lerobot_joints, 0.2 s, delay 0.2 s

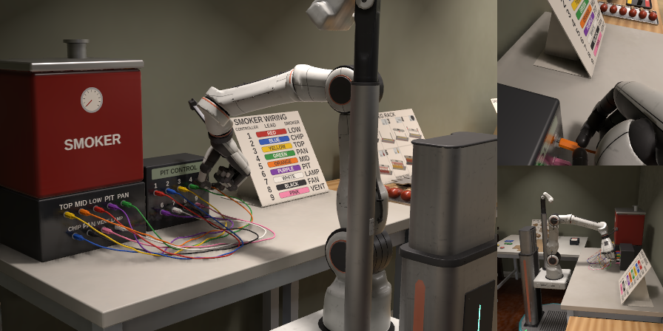R joints -5 -2 107 -49 71 101, 615 -38 93, 44 22 -87, -5 -96 -27, 0, tips 24 55 155, 26 77 156, 9 62 90, -14 58 80, -31 59 73. Torso joints 349. Base. Camera -844 1197 522, 71 -68 -18, -69 -72 0
{"j1.pos": -5.0, "j2.pos": -2.3, "j3.pos": 107.0, "j4.pos": -49.5, "j5.pos": 71.4, "j6.pos": 101.4, "grip.pos": 0, "thumb_x.pos": 23.5, "thumb_y.pos": 55.0, "thumb_z.pos": 154.6, "index_x.pos": 26.2, "index_y.pos": 77.2, "index_z.pos": 156.1, "middle_x.pos": 9.3, "middle_y.pos": 61.9, "middle_z.pos": 90.3, "ring_x.pos": -14.3, "ring_y.pos": 58.4, "ring_z.pos": 80.5, "little_x.pos": -30.7, "little_y.pos": 58.7, "little_z.pos": 72.9, "t1.pos": 349.5, "forward.pos": 0.0, "left.pos": 0.0, "turn_left.pos": 0.0}

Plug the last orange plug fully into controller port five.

{"j1.pos": -5.0, "j2.pos": -1.1, "j3.pos": 105.8, "j4.pos": -49.3, "j5.pos": 71.1, "j6.pos": 101.1, "grip.pos": 0, "thumb_x.pos": 27.3, "thumb_y.pos": 74.8, "thumb_z.pos": 144.0, "index_x.pos": 30.4, "index_y.pos": 58.5, "index_z.pos": 145.3, "middle_x.pos": 9.3, "middle_y.pos": 63.0, "middle_z.pos": 89.3, "ring_x.pos": -14.4, "ring_y.pos": 61.5, "ring_z.pos": 79.0, "little_x.pos": -30.6, "little_y.pos": 59.6, "little_z.pos": 72.3, "t1.pos": 349.6, "forward.pos": 0.0, "left.pos": 0.0, "turn_left.pos": 0.0}
